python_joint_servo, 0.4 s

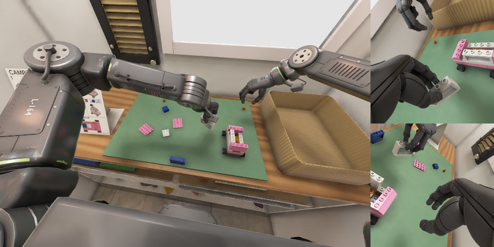R joints 106 47 -110 79 134 -62 -60, 568 -198 184, 0 0 -100, 16 99 0, 27, tips 13 20 104, 20 60 105, 5 59 105, -8 34 56, -18 33 51. L joints 103 26 -102 117 63 -60 66, 459 -33 162, 0 1 -100, -82 58 1, 10, tips 12 -28 104, 20 -51 106, 5 -51 105, -8 -34 48, -18 -34 44. Torso joints 673. Base. Head 8 51. Camera 129 10 537, 62 9 -78, 15 -99 0
right.servo_j([1.849, 0.812, -1.923, 1.377, 2.338, -1.087, -1.056])
right.gripper.move(0.027)
right.move_thumb(0.013, 0.020, 0.104)
right.move_index(0.020, 0.060, 0.105)
right.move_middle(0.005, 0.059, 0.105)
right.move_ring(-0.008, 0.034, 0.056)
right.move_little(-0.018, 0.033, 0.051)
left.servo_j([1.802, 0.454, -1.788, 2.049, 1.108, -1.050, 1.159])
left.gripper.move(0.010)
left.move_thumb(0.012, -0.028, 0.104)
left.move_index(0.020, -0.051, 0.106)
left.move_middle(0.005, -0.051, 0.105)
left.move_ring(-0.008, -0.034, 0.048)
left.move_little(-0.018, -0.034, 0.044)
torso.move(0.673)
base.move(0.000, 0.000, 0.000)
head.move(0.148, 0.895)

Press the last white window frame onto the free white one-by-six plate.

right.servo_j([1.848, 0.813, -1.923, 1.378, 2.338, -1.086, -1.056])
right.gripper.move(0.028)
right.move_thumb(0.013, 0.019, 0.104)
right.move_middle(0.005, 0.060, 0.105)
right.move_ring(-0.008, 0.034, 0.055)
left.servo_j([1.758, 0.248, -1.722, 1.769, 1.467, -0.830, 0.439])
left.gripper.move(0.000)
left.move_thumb(0.014, -0.046, 0.097)
left.move_index(0.018, -0.041, 0.102)
left.move_middle(0.005, -0.043, 0.101)
left.move_ring(-0.008, -0.035, 0.047)
left.move_little(-0.018, -0.035, 0.042)
head.move(0.146, 0.895)
